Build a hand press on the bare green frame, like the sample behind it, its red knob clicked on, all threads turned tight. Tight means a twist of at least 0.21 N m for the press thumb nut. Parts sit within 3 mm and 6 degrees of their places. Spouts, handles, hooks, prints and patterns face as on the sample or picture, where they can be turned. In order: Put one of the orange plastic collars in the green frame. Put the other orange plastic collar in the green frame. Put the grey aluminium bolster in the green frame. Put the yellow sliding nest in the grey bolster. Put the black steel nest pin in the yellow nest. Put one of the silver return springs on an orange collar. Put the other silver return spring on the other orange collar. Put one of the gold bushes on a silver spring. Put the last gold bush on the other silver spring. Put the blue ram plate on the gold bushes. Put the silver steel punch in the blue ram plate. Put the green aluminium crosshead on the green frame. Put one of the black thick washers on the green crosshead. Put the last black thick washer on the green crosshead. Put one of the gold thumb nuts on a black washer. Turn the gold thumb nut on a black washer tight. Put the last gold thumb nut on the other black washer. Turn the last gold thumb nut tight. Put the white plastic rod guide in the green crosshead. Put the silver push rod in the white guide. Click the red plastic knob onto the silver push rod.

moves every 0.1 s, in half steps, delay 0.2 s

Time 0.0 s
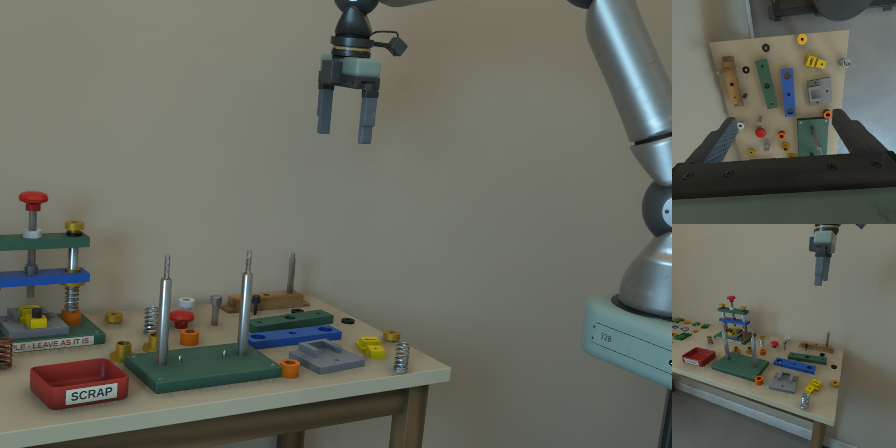C511 R507542646500600500557500418110e595470632

hold
R500494500
R500480500e500482500
R500466500e500464500
R500460500e500456500
R500466500e500462500
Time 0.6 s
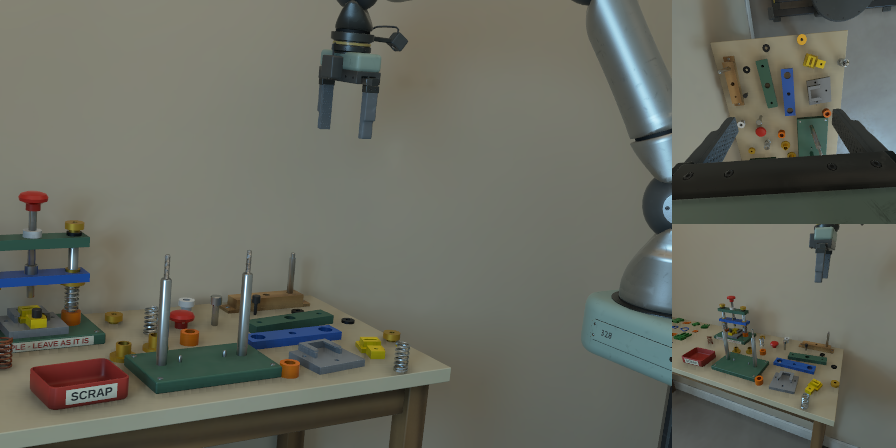C511 R507538646500600500557500418110e596466632

R500478500e500476500
hold
hold
hold
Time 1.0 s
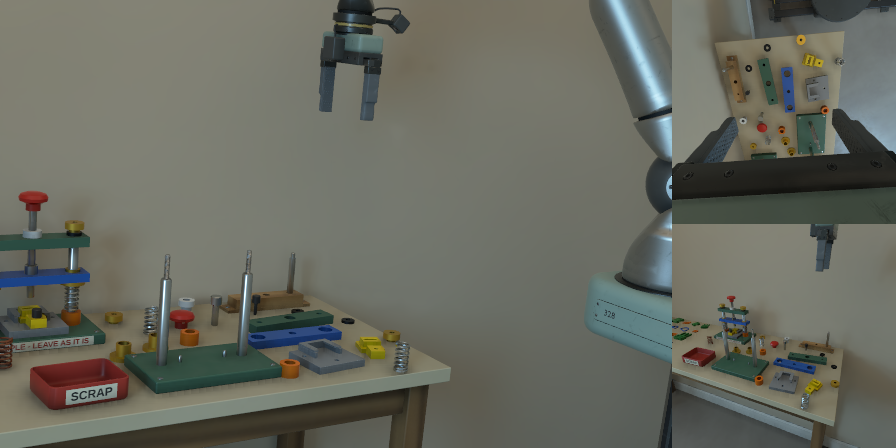C511 R507533646500600500557500418110e595461632

hold
hold
B500494505
B500482514
R498502501 B500469523
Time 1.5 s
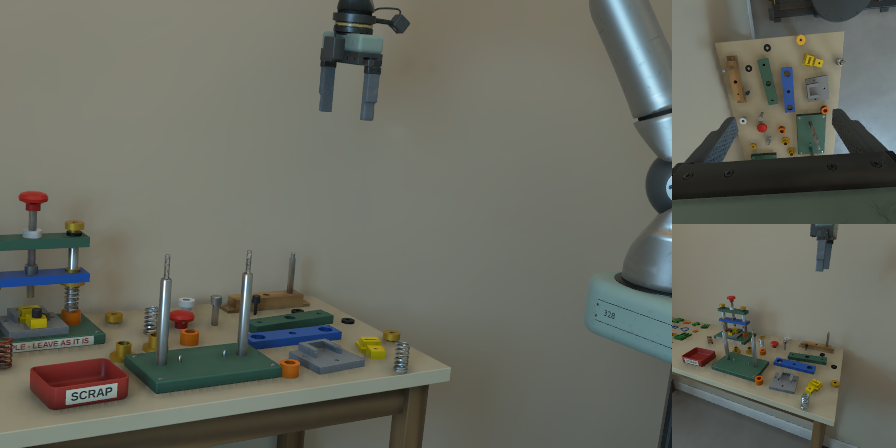C511 R507533646500600500557500418110e595461633

B499458531
B497449538
B496443544
B494439547
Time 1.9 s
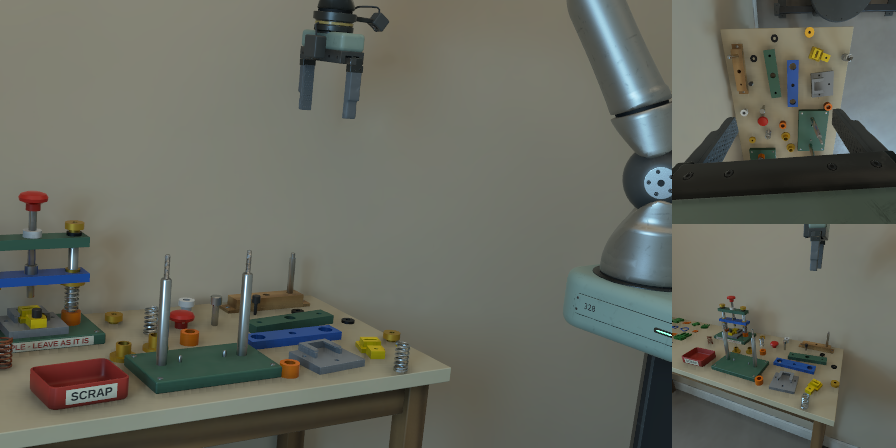C511 R496533647500600500564500423110e585461642

B491437548
B489439547
R498500501 B488443544
B488450539
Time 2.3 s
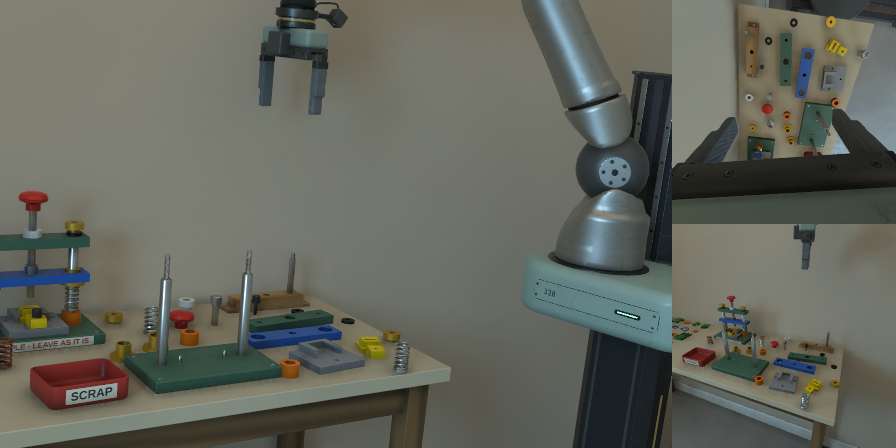C511 R480533650500600500575500433110e569461657

B488459533
B490470524
B494482515
B497493506
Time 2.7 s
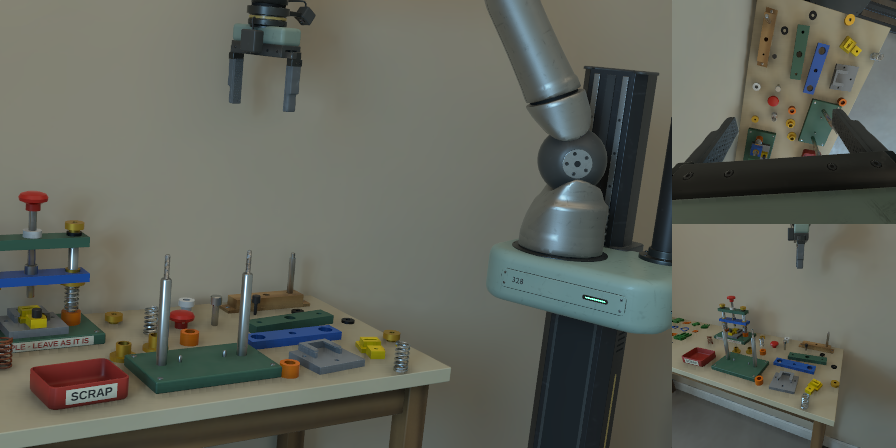C511 R471533652500600500581500441110e559461668

hold
hold
hold
hold
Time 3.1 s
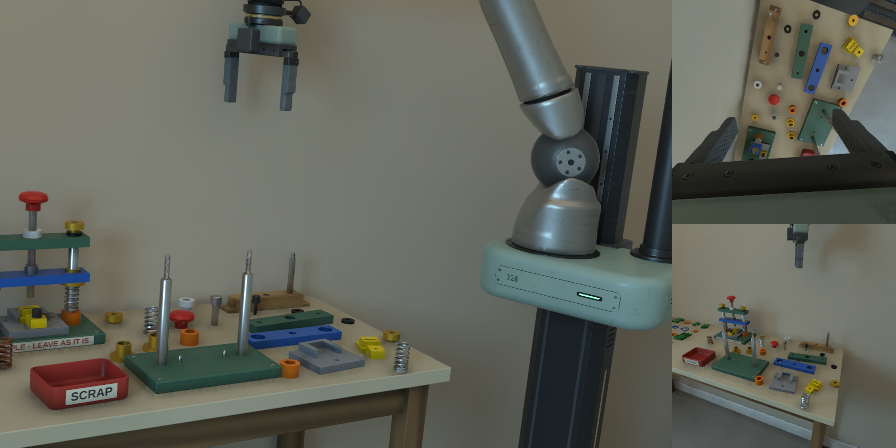C511 R470533652500600500582500442110e558461669

hold
hold
R500506492498504501460
R500512484495510504460
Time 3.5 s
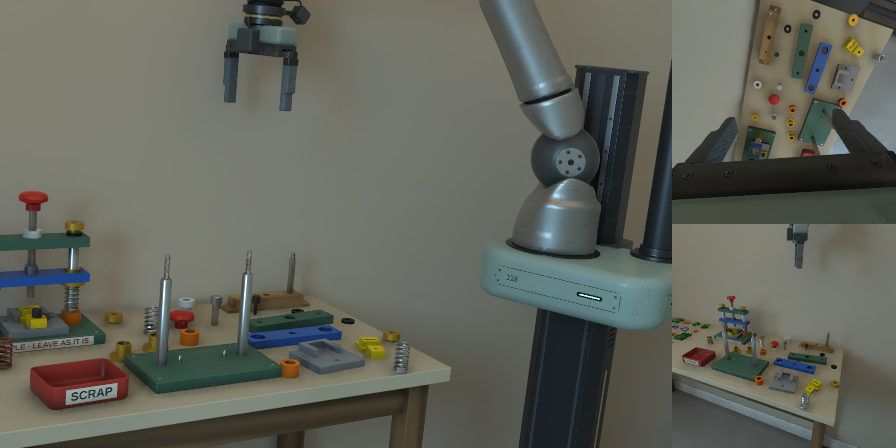C511 R470533652500600500582500442110e558461669

R497520474491518506460
R497526468488524509479
R496530462487526512500
R495532460487528514500
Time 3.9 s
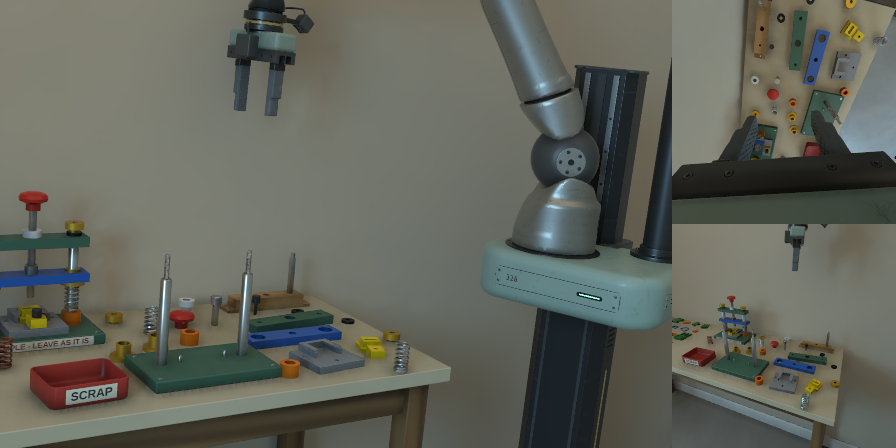C511 R470537646495600494574500433050e559460668

R495532460489528513500
R495532460490528515500
R495532460490528515500
R495532460490528515500
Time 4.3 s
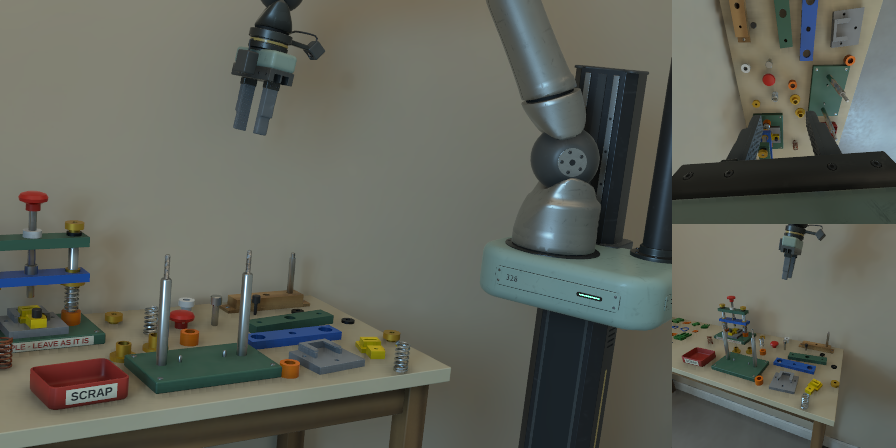C511 R469544638483598488558500418050e562459666

R493532460490528517500
R494530462492528517500
R496530462494528516500
R494530464494528516500
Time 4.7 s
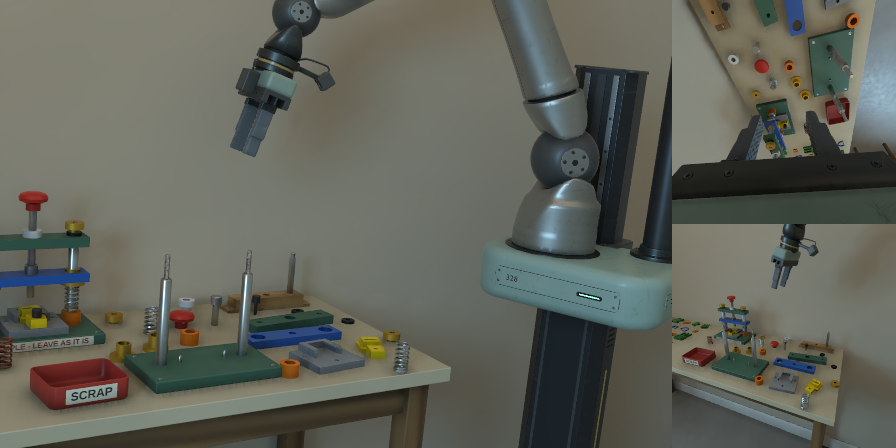C511 R468551629468594486539500408050e564458663

R495524468496524516500
R497520474497518513500
R499514482498514509500
R499510490499510504500
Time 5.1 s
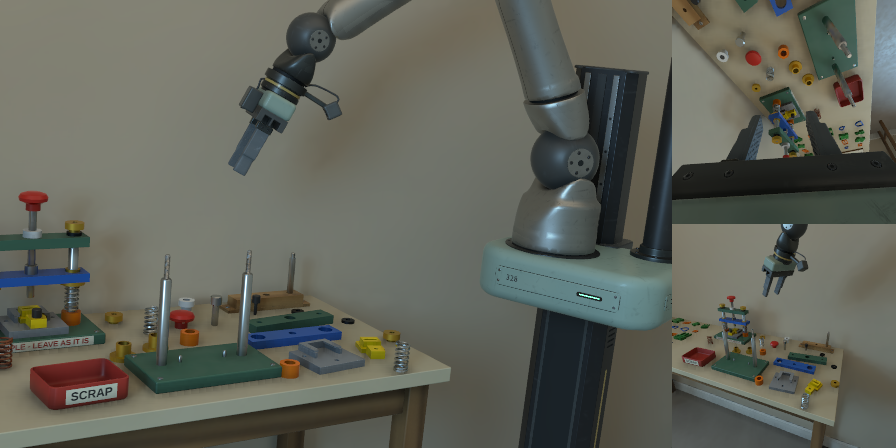C511 R467557622456589490522500402050e565459656

R498504494499504502500
hold
hold
hold
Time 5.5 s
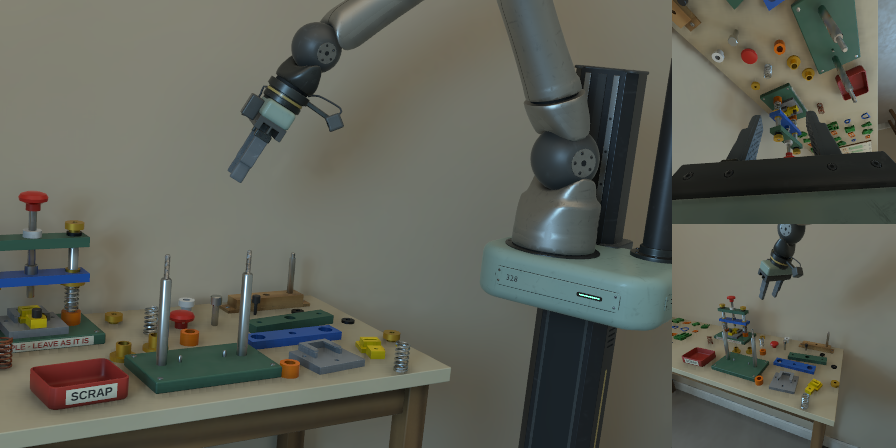C511 R466558620453588491517499402050e565459654

R496518501501504504500
R492540500500506508500
R487566497499508511500
R481584499499508513500
R479596498499508513500
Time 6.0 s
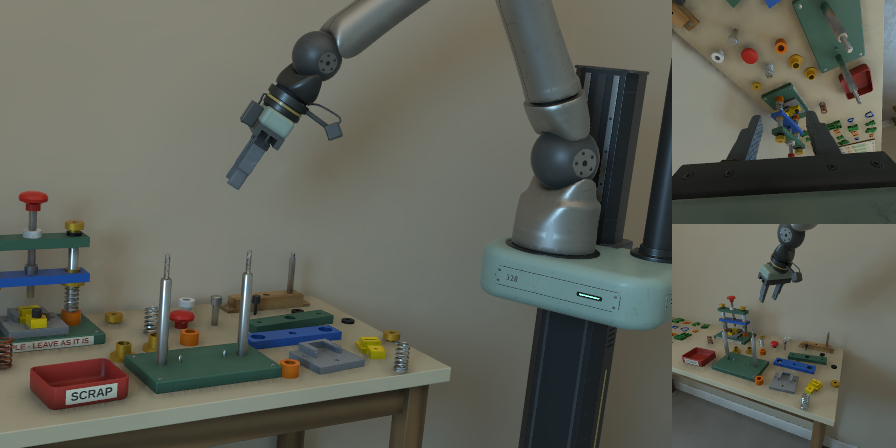C511 R465564620450586493514500401050e562461648

R479600498499508511500
R477598498499508511500
R477598498501506510500
R476598496500506508500
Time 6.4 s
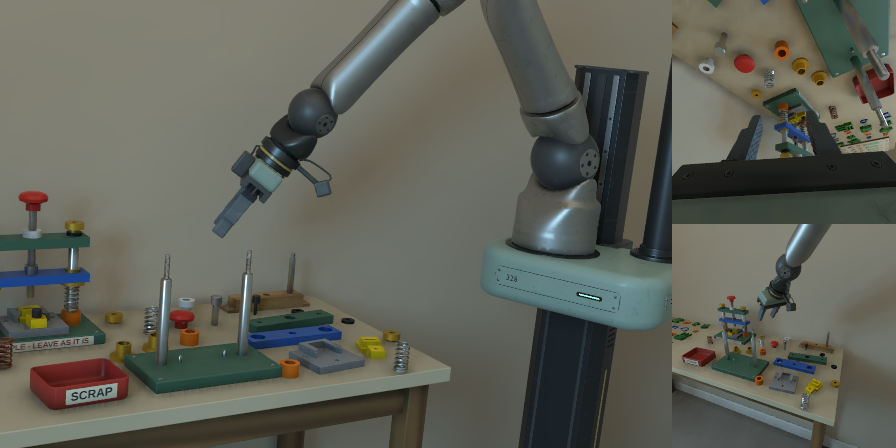C511 R461583620443582495509500400050e556469636

R477596498500506506500
R479586499500504506500
R483570498500502506500
R489550497499502504500
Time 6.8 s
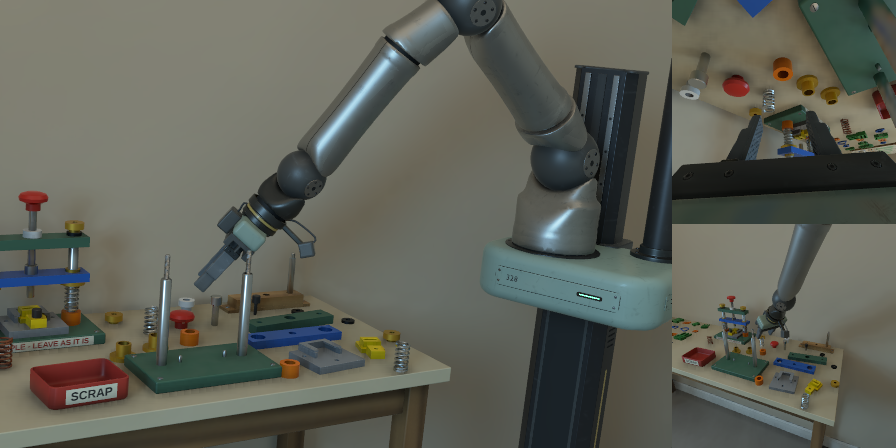C511 R455607619438578498504500400050e546491616

R491534498
R496518499
hold
hold
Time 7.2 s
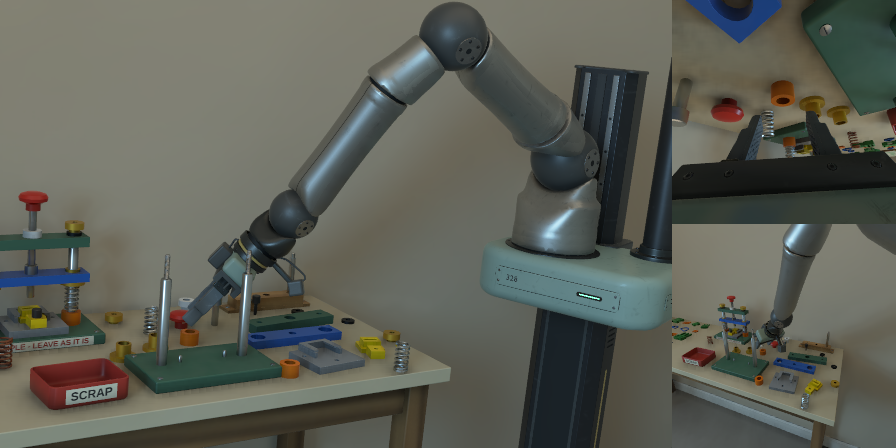C511 R453617619436577498503500400050e543499612

R502516501500502500500
R502534499
R499536498
R500528500
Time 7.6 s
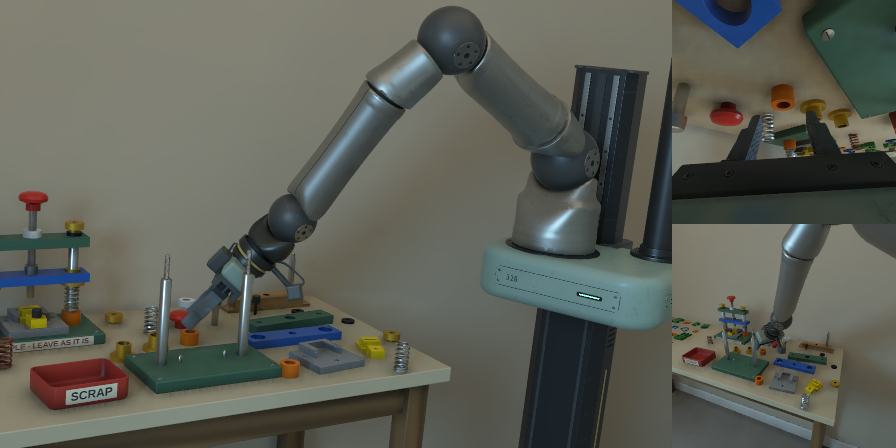C511 R453620619436577499502500400050e543502611

R501516502
hold
hold
hold
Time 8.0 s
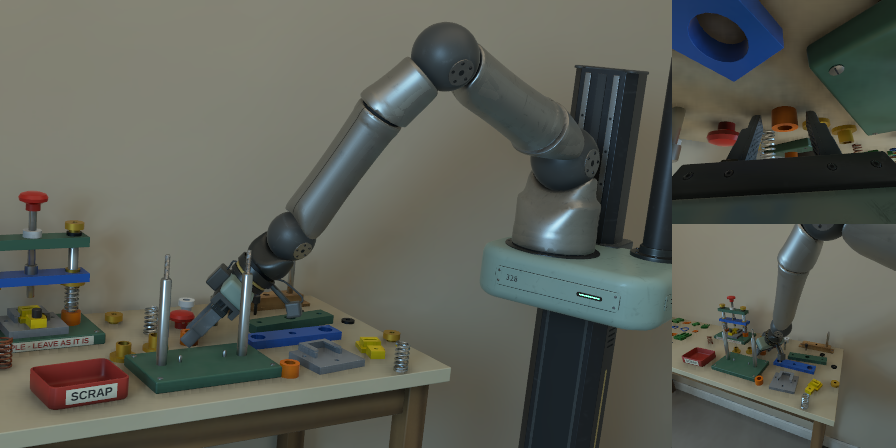C511 R453625619436576499502500400050e541505609

R499500498500500500460
R499500498500500500460
R500500500500500500462
hold
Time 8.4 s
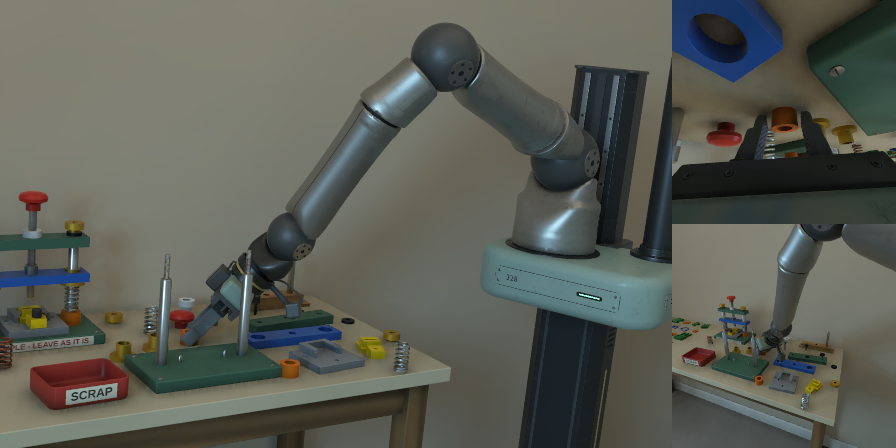C511 R453625619436576499502500400028e541506609

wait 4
R502482501
R503460503500504500500
R506434507500510500500
R508414508500516500500
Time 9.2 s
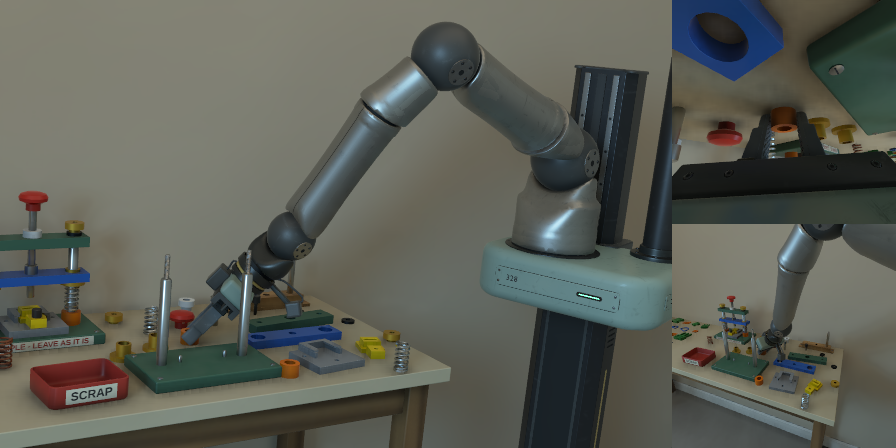C511 R453622619435576499501500400028e543502610

R513402509500522500500
R516400504500524500500
R519400495500526500500
R525404487500528500500
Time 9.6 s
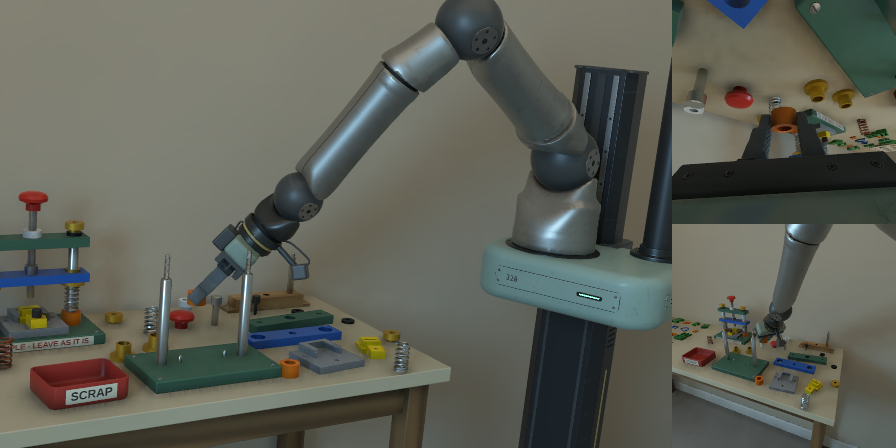C511 R455603621436576507488500401028e554489611

R532418473500530500500e578482466
R536434459500532500500e576498459
R542450443502534499500e573518449
R548466433502534499500e566530447
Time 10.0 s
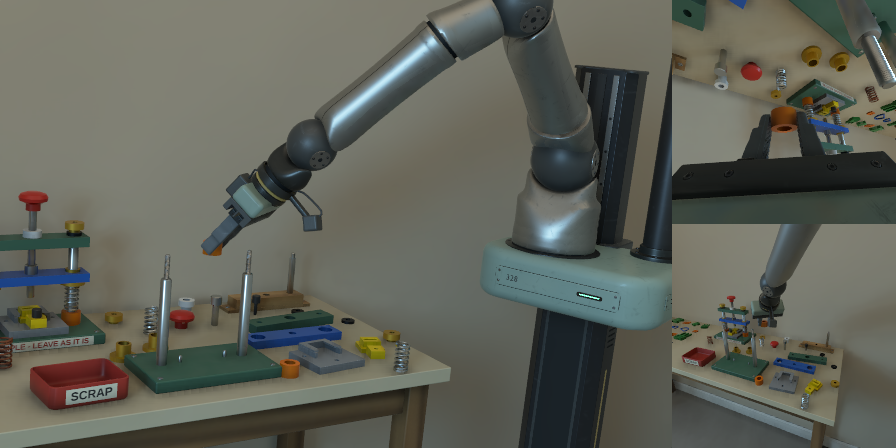C511 R462583616439577520467499406028e571483604

R548480433502530501500e556532454
R543490445501524502500e542528466
R533502462500514500500e529522476
R523508477499508498500
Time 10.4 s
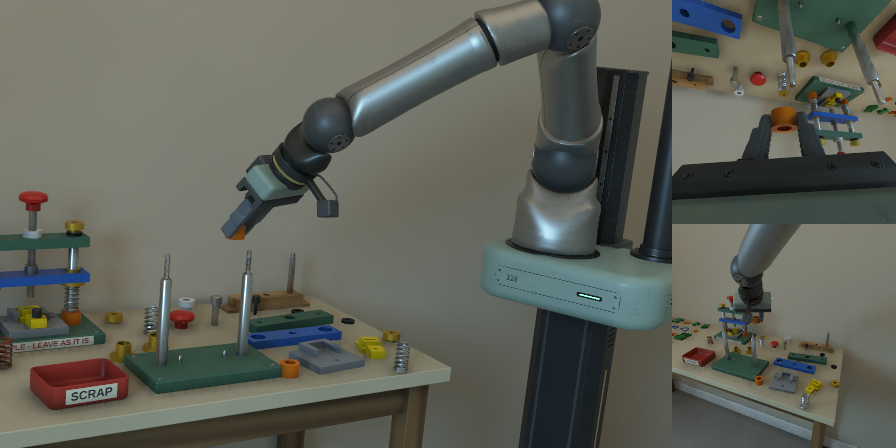C511 R472577603445576535446500416028e583490595

R512508491
hold
hold
hold
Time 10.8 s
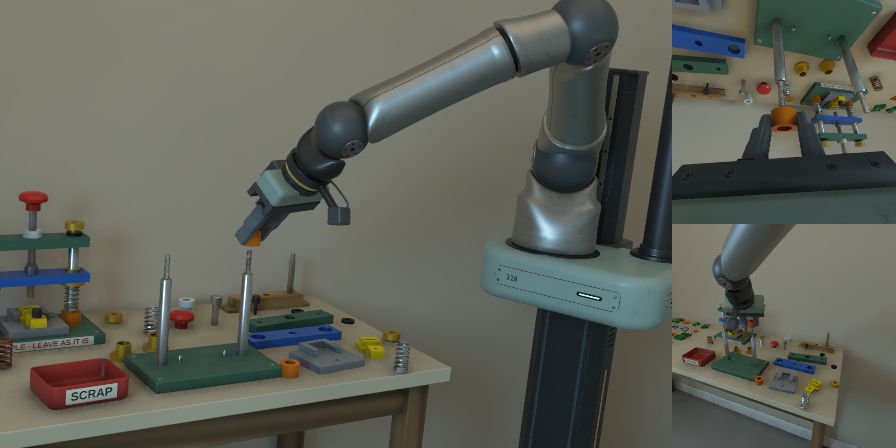C511 R476578598448577538441500419028e586491593

hold
R498518501501500502500
R498536501
R498546501
R500544500
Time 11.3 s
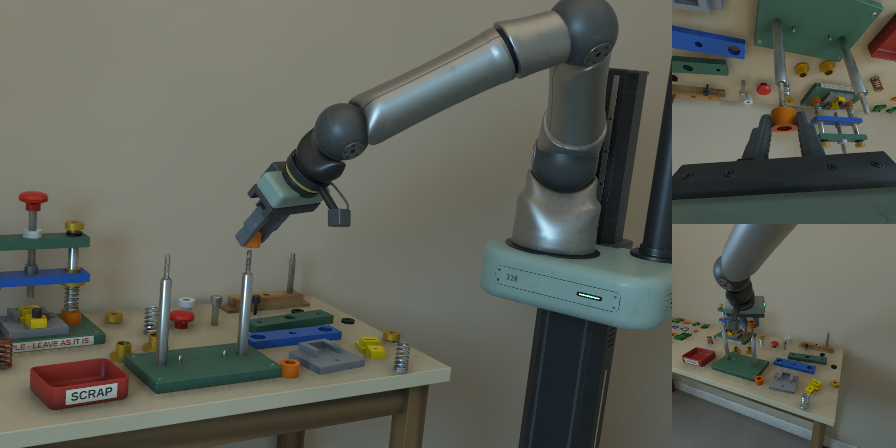C511 R476580599447576538441500419028e585494591

R500536500
R500524500
R500512500
hold
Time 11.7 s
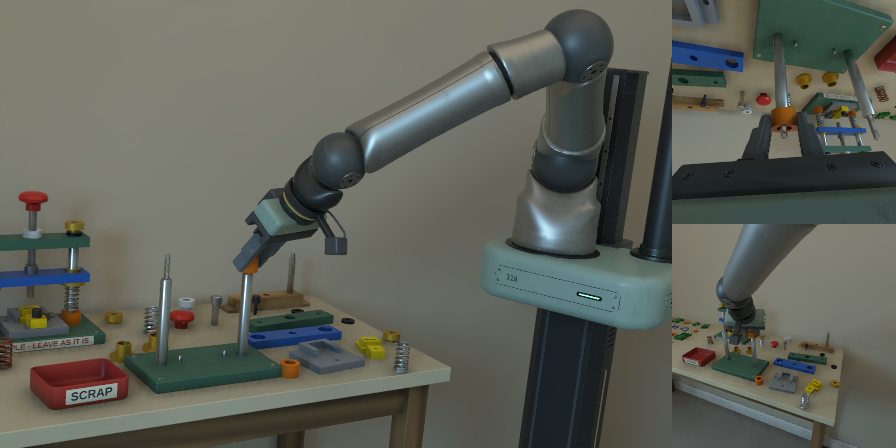C511 R476589599447576538441500419028e583498589

hold
hold
R500518500
R500538500
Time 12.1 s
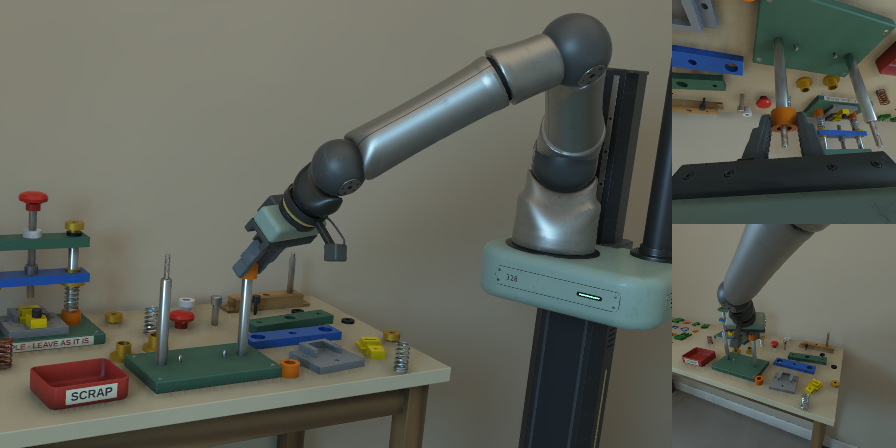C511 R476590599447576538441500419028e583499589

R500558500
R500568500
R500576500
R500574500
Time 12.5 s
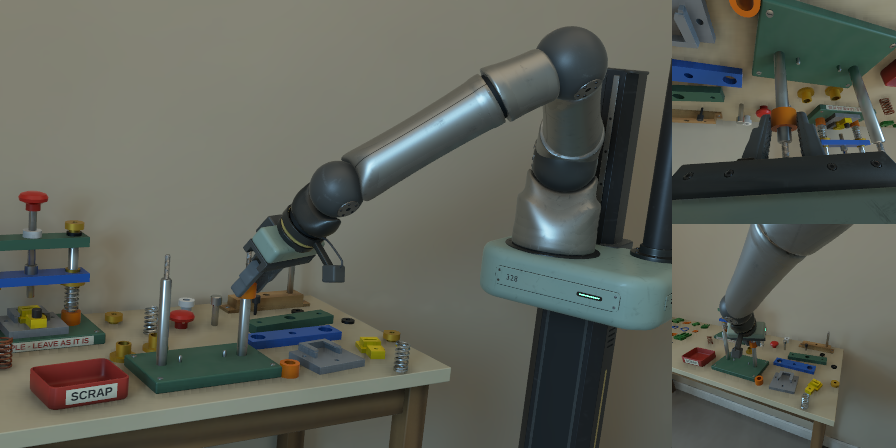C511 R476601599447576538441500419028e581506586

R500568500
R500558500
R500544500
R500528500
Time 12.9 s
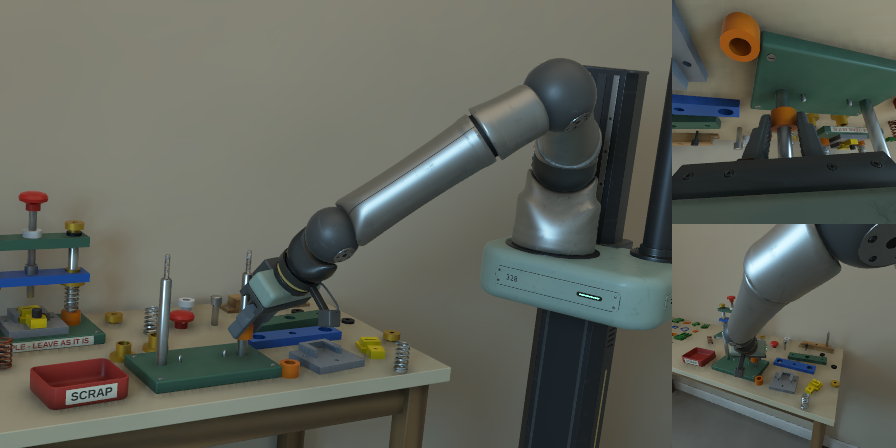C511 R476616599447576538441500419028e578516583

R500514500
hold
hold
R500500500500500500522
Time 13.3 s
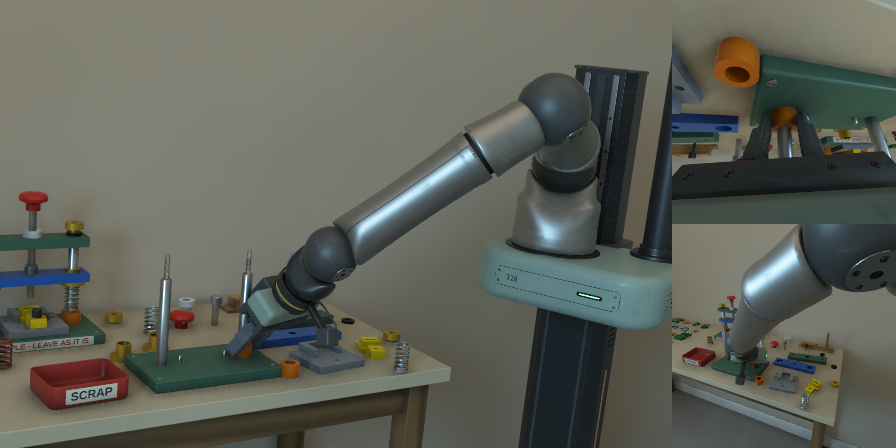C511 R476620599447576538441500419028e577519582

hold
hold
hold
R502498499
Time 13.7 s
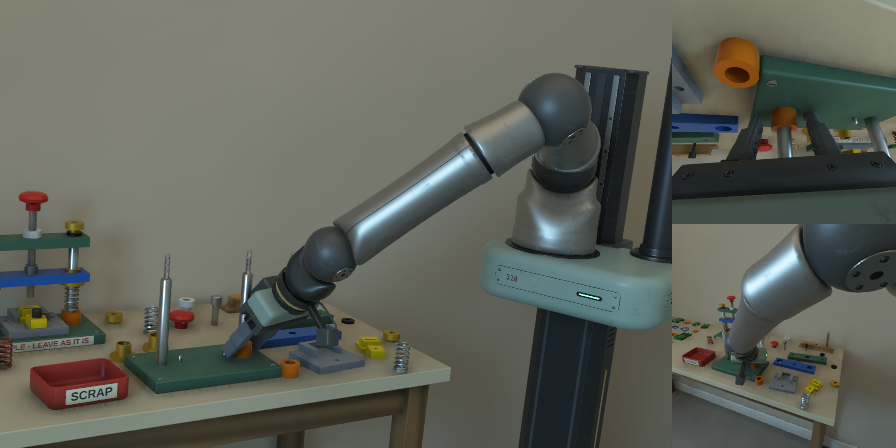C511 R476620599447576538441500419050e577519582

R511486493
R519470486500498500500
R527452486499486496500
R532442489496474493500
R535444491496468493500
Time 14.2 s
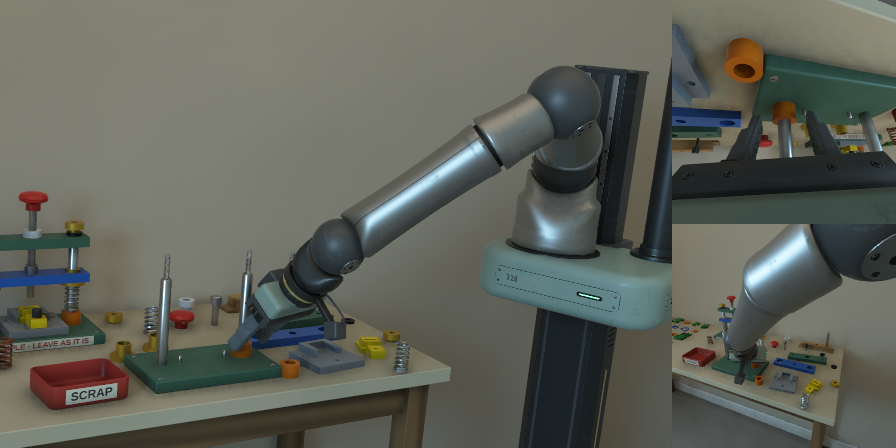C511 R480614596447577535445500416050e582513583

R535452492496466493500
R538466494497466490500
R541478497497466490500
R543496497497466490500
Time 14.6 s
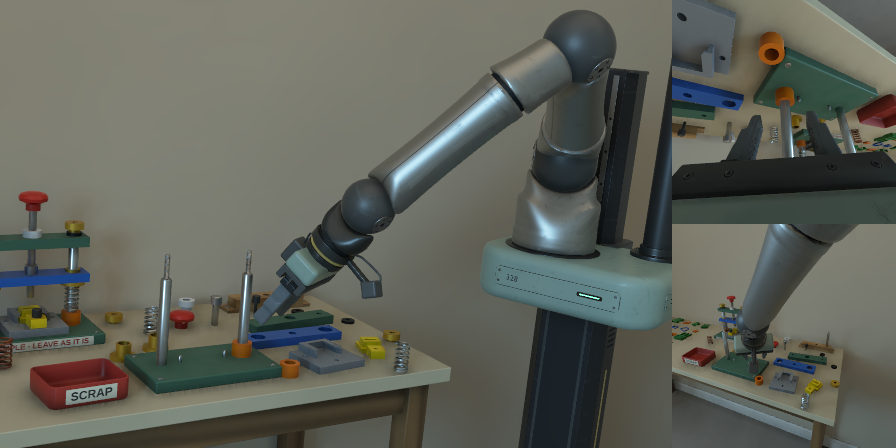C511 R487604595444580521465500406050e585497589

R543508497497466490500
R541524499499466490500
R539534500499466490500
R527538499499466490500
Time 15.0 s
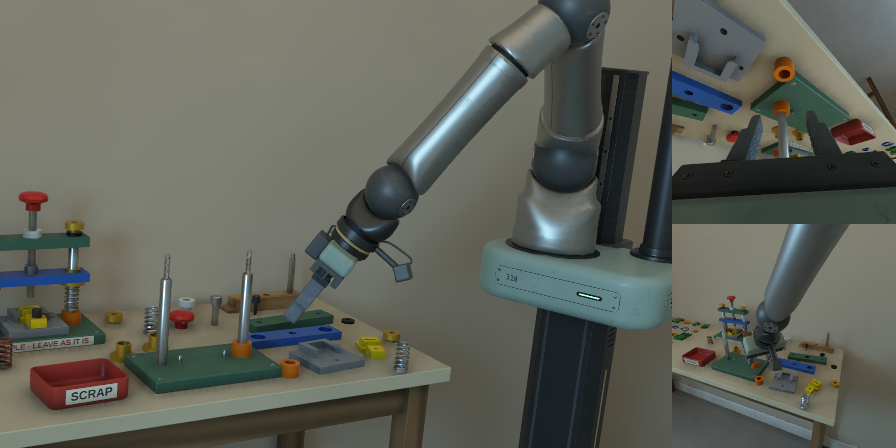C511 R496604594447585505491500400050e583484599

R512534497502466491500
R497532497502464491500
R487528497501466489500
R479522498502472491500
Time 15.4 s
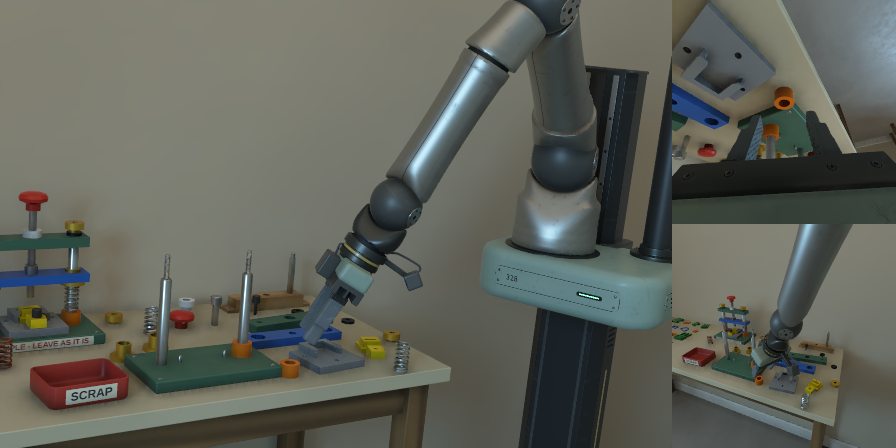C511 R500613593454588491521500402050e570481607

R476516496502476493500
R481512497500482494500
R484508500499488496500
hold
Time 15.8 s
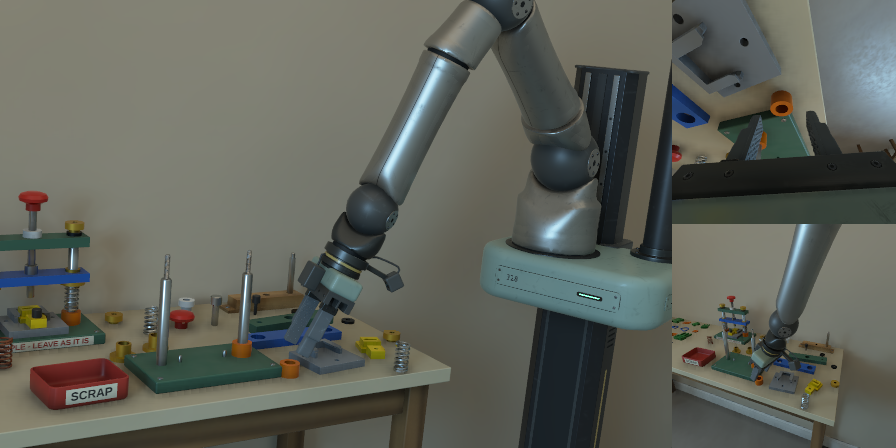C511 R496616593462591484538500408050e556482616

R498500499500498500500
hold
hold
hold
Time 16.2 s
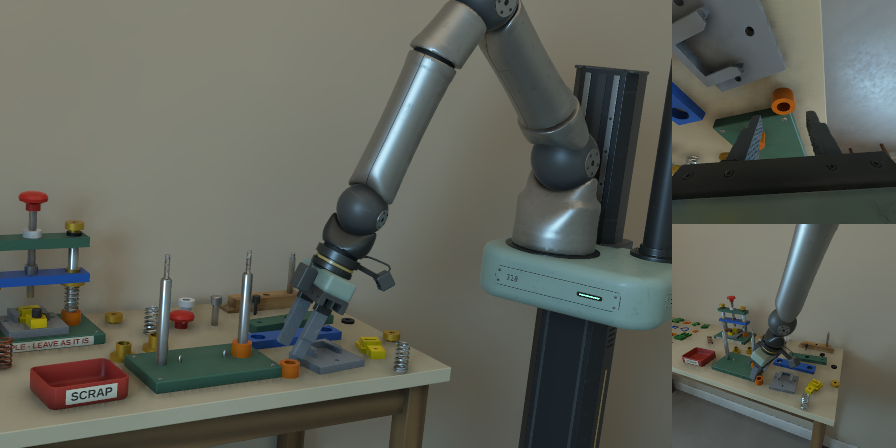C511 R494617593462591483541500409050e554482618

R502510499502500499500
R502522499
R501528498
R500528500
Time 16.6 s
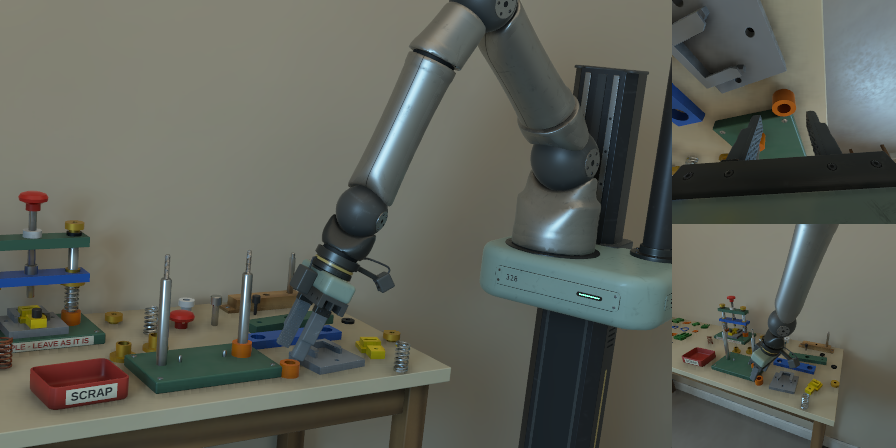C511 R495619593463591483541500409050e553484616

R501524502
R500518500
R502510499
hold
